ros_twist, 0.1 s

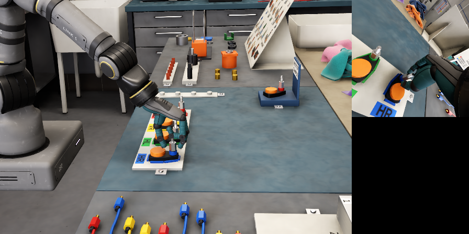R 475 -137 44, -1 0 -100, 99 -12 -1, 14, tips 13 21 104, 13 58 105, 5 37 62. Base. Camera 574 -1055 469, -9 93 -37, 100 8 -4

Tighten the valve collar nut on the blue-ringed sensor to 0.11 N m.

twist: {linear: {x: 0.004, y: 0.004, z: 0.000}, angular: {x: 0.00, y: -0.01, z: 1.75}}
gripper: {position: 0.014}
thumb: {thumb_x: 0.000, thumb_y: 0.000, thumb_z: 0.000}
index: {index_x: 0.000, index_y: 0.000, index_z: 0.000}
middle: {middle_x: 0.000, middle_y: 0.000, middle_z: 0.000}
cmd_vel: {linear: {x: 0.000, y: 0.000}, angular: {z: 0.00}}
